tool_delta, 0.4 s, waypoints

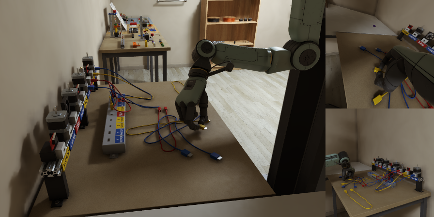R 111 419 724, 17 96 -21, -65 -5 -76, 0, tips 22 42 128, 25 69 131, 8 54 76, -14 52 67. Base. Camera 434, 0 43 90, 100 1 0

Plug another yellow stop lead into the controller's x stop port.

R453502438482473466499t501510495i502490494m500499501r500500500 B500500500
